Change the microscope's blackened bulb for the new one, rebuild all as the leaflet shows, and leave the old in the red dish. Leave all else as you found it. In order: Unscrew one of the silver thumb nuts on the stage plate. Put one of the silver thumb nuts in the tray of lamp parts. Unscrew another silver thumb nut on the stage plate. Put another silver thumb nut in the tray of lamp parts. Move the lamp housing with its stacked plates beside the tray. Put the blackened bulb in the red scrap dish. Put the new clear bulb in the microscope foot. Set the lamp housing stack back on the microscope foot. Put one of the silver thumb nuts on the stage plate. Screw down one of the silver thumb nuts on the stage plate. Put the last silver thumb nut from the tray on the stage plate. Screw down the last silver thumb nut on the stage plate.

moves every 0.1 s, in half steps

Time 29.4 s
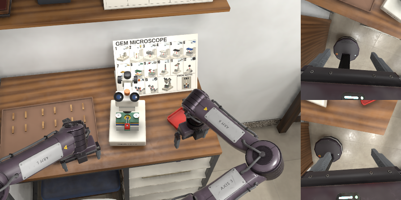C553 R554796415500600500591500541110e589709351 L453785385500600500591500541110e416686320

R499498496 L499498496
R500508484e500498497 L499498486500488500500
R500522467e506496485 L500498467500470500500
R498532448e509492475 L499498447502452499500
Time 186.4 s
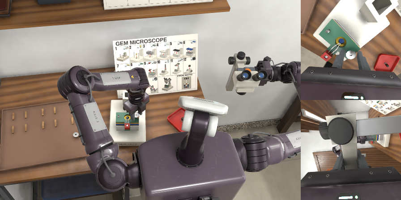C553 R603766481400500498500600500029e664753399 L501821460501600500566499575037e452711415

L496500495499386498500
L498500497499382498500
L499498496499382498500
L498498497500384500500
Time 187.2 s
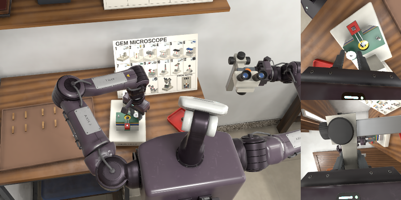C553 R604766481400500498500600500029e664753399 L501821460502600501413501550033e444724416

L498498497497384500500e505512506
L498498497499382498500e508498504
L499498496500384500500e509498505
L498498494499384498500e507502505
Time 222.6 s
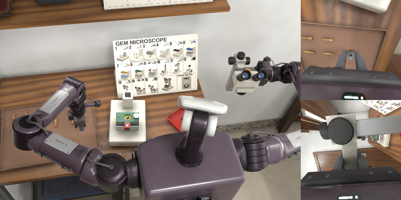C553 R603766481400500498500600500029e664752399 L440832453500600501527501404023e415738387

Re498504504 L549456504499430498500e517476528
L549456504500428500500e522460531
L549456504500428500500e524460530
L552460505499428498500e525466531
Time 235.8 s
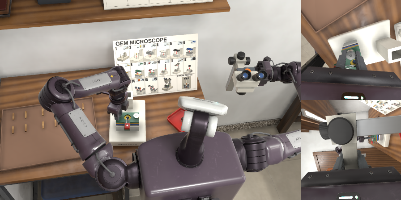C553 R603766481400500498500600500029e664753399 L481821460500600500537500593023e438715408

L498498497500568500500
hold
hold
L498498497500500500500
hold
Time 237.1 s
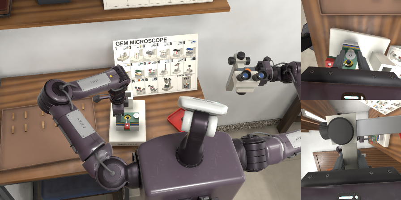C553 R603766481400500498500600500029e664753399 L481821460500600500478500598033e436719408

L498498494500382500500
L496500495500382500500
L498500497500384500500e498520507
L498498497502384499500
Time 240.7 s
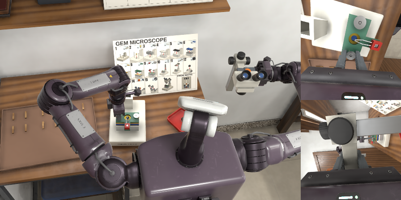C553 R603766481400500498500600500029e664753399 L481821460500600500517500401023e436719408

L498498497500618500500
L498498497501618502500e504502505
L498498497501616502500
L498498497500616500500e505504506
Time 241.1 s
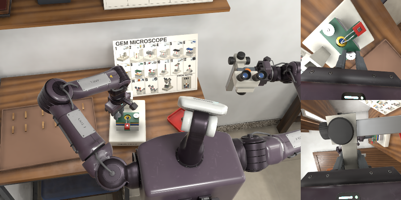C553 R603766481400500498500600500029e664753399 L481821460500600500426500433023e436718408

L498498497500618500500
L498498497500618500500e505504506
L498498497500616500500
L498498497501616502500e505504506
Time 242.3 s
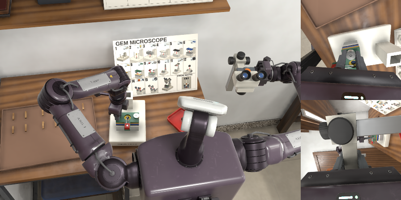C553 R603766481400500498500600500029e664753399 L481822460500600500526500597023e436718408

L499498496500610500500
L499498496500568500500
hold
hold
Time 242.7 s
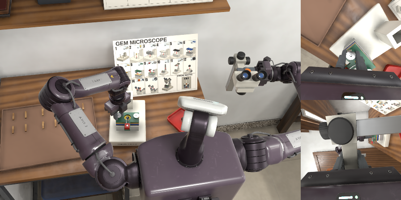C553 R603766481400500498500600500029e664753399 L481822460500600500571500570023e438716409

hold
L499498496500490500514
L499498496500474500510
L499498496500436500500
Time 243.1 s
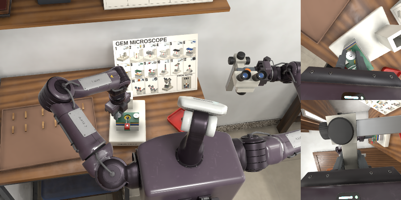C553 R603766481400500498500600500029e664753399 L481822460500600500560500580023e437716409

L499498496500400500500
L499498496502384499500
L496498495500380500500
L496498495500382500500
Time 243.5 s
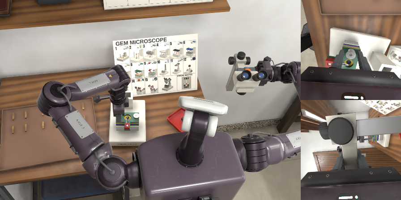C553 R604766481400500498500600500029e664753399 L481821460500600500477500597037e434722408

L496500495500384500500e501518507
L496500495500384500500
L496498495502382499500
L498498494502382499500e501514504
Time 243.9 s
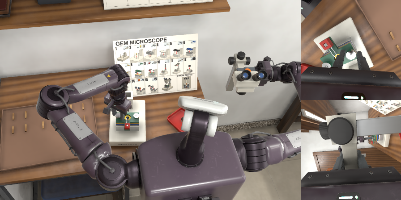C553 R604767481400500498500600500029e664753399 L481821460500600500415500553033e432727408

L496498495500384500500e508500507
L498498497500384500500
L500498497502382499500e508498507
L499500496500384500500
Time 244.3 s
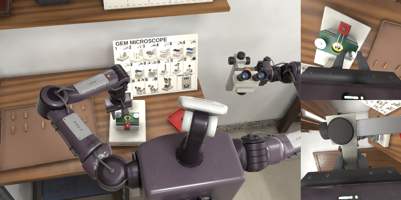C553 R603766481400500498500600500029e664753399 L481821460500600500410500457033e432727408

L496498495500384500500e509500508
L496498495502384499500e507498505
L498496497502384499500e502502503
L499498496500382500500e509500508
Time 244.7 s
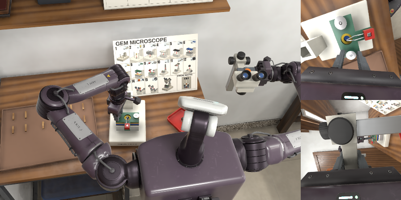C553 R603766481400500498500600500029e664753399 L481821460500600501477501403033e432727408

L498500494500382500500
L498498497502384499500e508500507
L496498495500382497500e507496505
L496498495499384498500e508498507
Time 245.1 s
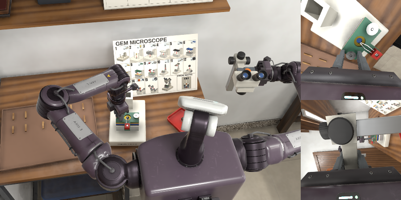C553 R603766481400500498500600500029e664753399 L481821460500600500561500421033e432726408

L496498495500384500500e508500507
L499498496500382500500
L499498496502382499500e504502505
L496500495500384500500e508496507
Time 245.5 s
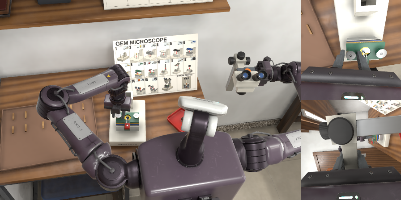C553 R603766481400500498500600500029e664753399 L481821460500600501600500498033e432727408

L498496497500392500500
L499498496502432499500
L496500495502476499500
hold
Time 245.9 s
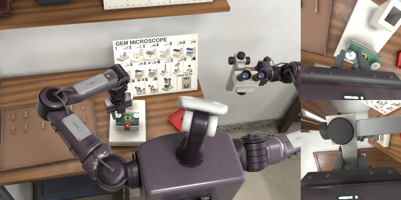C553 R603766481400500498500600500029e664753399 L481821460500600501592500539033e432728408

hold
L499498496500512500467
L499498496500528500500
L496498495500562500500e509488505
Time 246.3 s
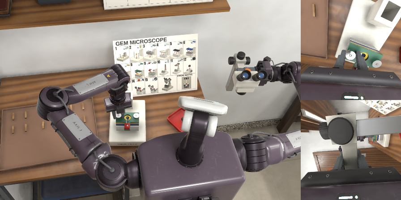C553 R603766481400500498500600500029e664753399 L481821460500600500595500530028e432728408

L496498495500598500500
L499498496500614500500e516476508
L499498496500618500500
L499498496500618500500
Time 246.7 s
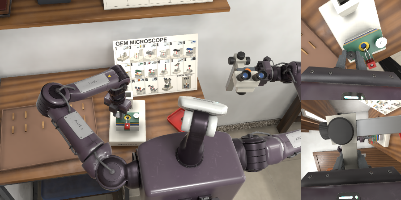C553 R603766481400500498500600500029e664753399 L481822460500600500581500442023e434723408

L498498497500616500500e518478506
L498498497501616502500
L498498497501618502500
L498498497501618502500e511492507
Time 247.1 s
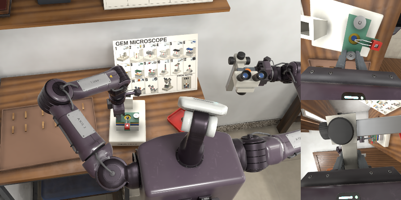C553 R603766481400500498500600500029e664753399 L481822460500600500517500401023e436719408

L498498497501616502500e505504506
L498498497500616500500
L498498497500616500500e507498505
L498498497501618502500e505502506
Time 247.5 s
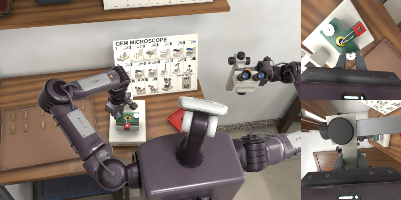C553 R603766481400500498500600500029e664753399 L481822460500600500426500433023e436718408

L498498497500618500500
L498498497500616500500e505504506
L498498497502616499500
L498498497502616499500e504504505
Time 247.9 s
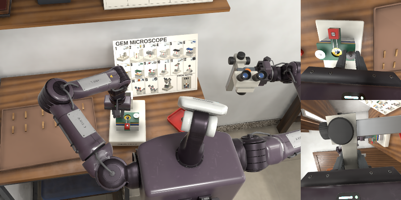C553 R603766481400500498500600500029e664753399 L481822460500600500401500516023e436718409

L498498497500618500500e504504505
L498498497500618500500e505504506
L498498497500618500500
L498498497500616500500e504502505
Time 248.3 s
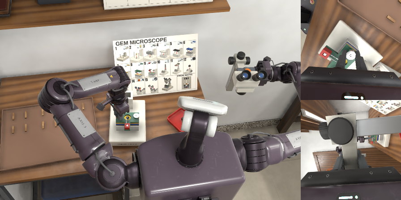C553 R603766481400500498500600500029e664753399 L481822460500600500451500587023e437718409

L499498496500616500500
L499498496500618500500e504504505
L499498496500618500500
L499498496500618500500
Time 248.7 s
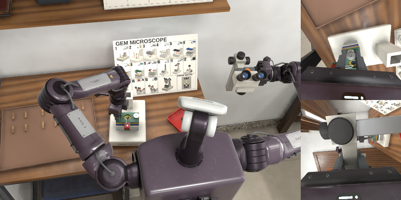C553 R603766481400500498500600500029e664753399 L481822460500600500537500593023e437718408

L499498496500610500500
L499498496500568500500
hold
hold
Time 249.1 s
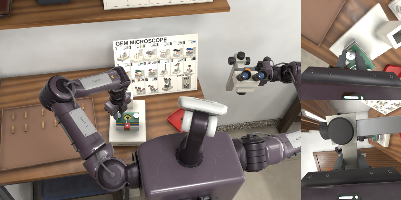C553 R603766481400500498500600500029e664753399 L481822460500600500571500570023e438715408

hold
L499498496500490500515
L499498496500474500510
L499498496500436500500
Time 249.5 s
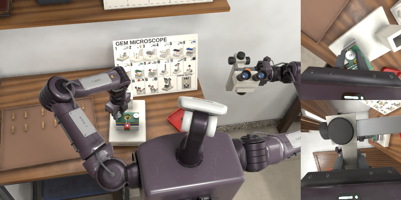C553 R603766481400500498500600500029e664753399 L481822460500600500560500580036e438716408

L496498495500400500500
L496498495500386500500
L496500495502382499500e494522505
L496500495502382499500
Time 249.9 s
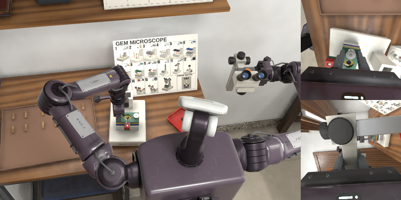C553 R603766481400500498500600500029e664753399 L481822460500600500477500597033e435721408

L496498495500382500500
L496498495500384500500
L498498497500384500500
L498498497502382499500e499520506
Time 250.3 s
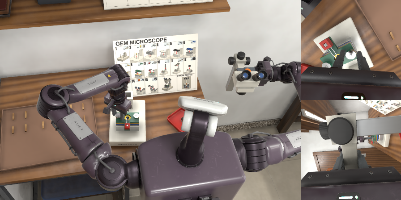C553 R603767481400500498500600500029e664753399 L481822460500600500410500543033e433726408

L498498494502384499500e504504505
L498498494500384500500e508500507
L499498496500384500500e509502508
L499500496502384499500e508498507
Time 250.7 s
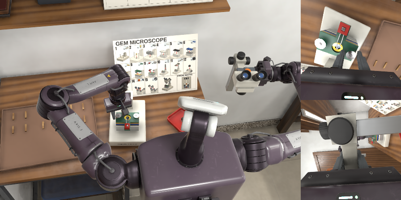C553 R603767481400500498500600500029e664753399 L481822460500600500410500457033e433727408

L498500497502384499500
L496498495500382500500e508500507
L496498495499382498500e508498507
L498496497502382499500e508500507
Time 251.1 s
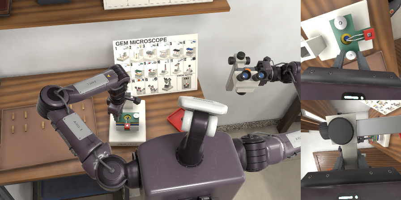C553 R603767481400500498500600500029e664753399 L481822460500600500466500406033e433727408

L499498496500384500500e508498507
L498498494500384500500
L498498497500384500500e504500505
L496500495502382499500
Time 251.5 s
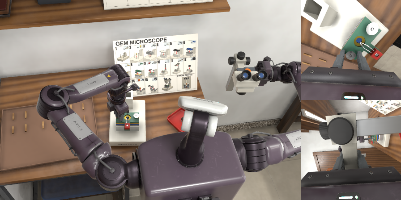C553 R603766481400500498500600500029e664753399 L481822460500600500561501421033e433727408

L498498497502382499500e508500507
L498500494499384498500e508496507
L498496497499384498500
L499498496500384500500e498518504
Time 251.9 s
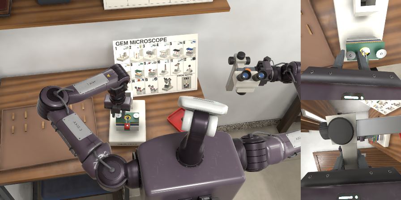C553 R603766481400500498500600500029e664753399 L481821460500600500599500487033e432728408

L496500495500392500500
L496498495502432499500
L496498495502476499500
hold
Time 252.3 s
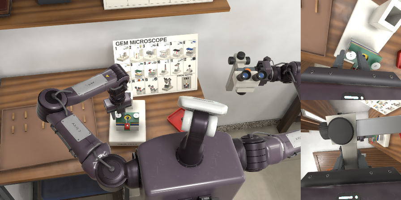C553 R603766481400500498500600500029e664753399 L480822460500600500592500539033e431731408

hold
hold
L498498497500510500467
L498498497500526500500
L498498497500564500500e509484505
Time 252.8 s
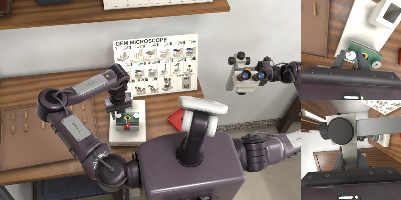C553 R603767481400500498500600500029e664753399 L481822460500600500595500530029e431730408

L498498494500598500500
L499498496501614502500
L499498496501618502500e516476508
L499498496500618500500
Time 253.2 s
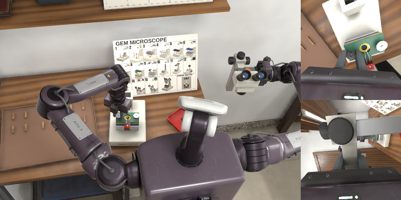C553 R603766481400500498500600500029e664753399 L481822460500600500592500461024e433726408

L498498497500616500500
L498498497500616500500e515478506
L498498497500618500500
L498498497500616500500
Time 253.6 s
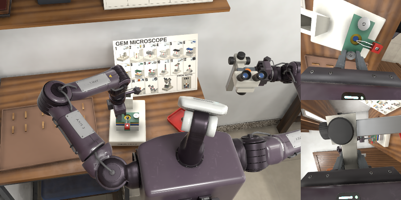C553 R603766481400500498500600500029e664753399 L481822460500600500516500401024e435721409

L498498497500616500500
L498498497500618500500e508492504
L498498497502618499500e504506505
L498498497500616500500
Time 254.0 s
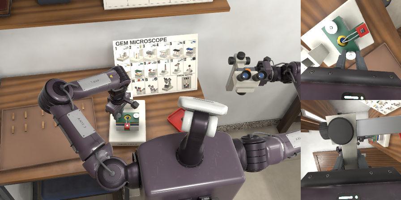C553 R603767481400500498500600500029e664753399 L481822460500600500442500418024e436719408

L498498497500616500500e508498507
L498498497503616500500e504502505
L498498497502618499500e502504503
L499498496500618500500e504504505
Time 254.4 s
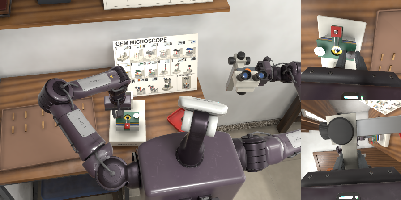C553 R603766481400500498500600500029e664753399 L481822460500600500400500505023e436719408

L499498496500616500500e505504506
L499498496500618500500
L499498496500618500500e505502506
L496498495500618500500
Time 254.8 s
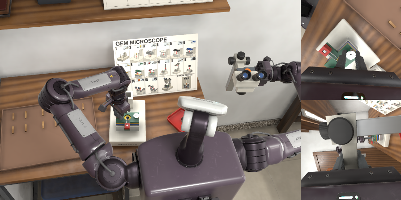C553 R603766481400500498500600500029e664753399 L481822460500600500441500580023e436719409

L496498495500618500500e504504505
L496498495500620500500
L498498497500620500500
L498498497500620500500
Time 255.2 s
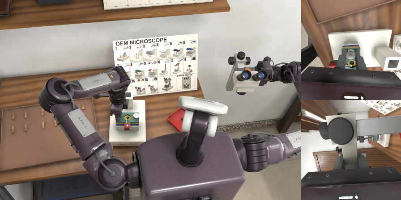C553 R603766481400500498500600500029e664753399 L481822460500600500524500597023e437717409

L498498497502614499500
L498498497502574499500
hold
hold
